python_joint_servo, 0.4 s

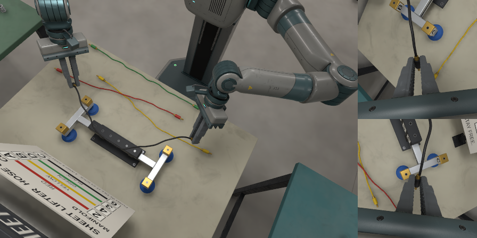R joints 109 36 -99 84 97 -75 -14, 751 -203 223, 29 14 -94, 85 -49 19, 12. L joints 105 46 -94 109 77 -83 17, 684 252 198, 44 4 -90, -65 -68 -35, 12. Torso joints 716. Base. Camera 962 257 949, -38 -11 -92, -51 85 11
right.servo_j([1.894, 0.629, -1.731, 1.470, 1.699, -1.317, -0.239])
right.gripper.move(0.012)
left.servo_j([1.826, 0.803, -1.644, 1.896, 1.345, -1.445, 0.293])
left.gripper.move(0.012)
torso.move(0.716)
base.move(0.000, 0.000, 0.000)

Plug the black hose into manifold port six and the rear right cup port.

right.servo_j([1.790, 0.614, -1.650, 1.246, 1.703, -1.102, -0.298])
right.gripper.move(0.000)
left.servo_j([1.740, 0.716, -1.609, 1.853, 1.115, -1.300, 0.644])
left.gripper.move(0.000)
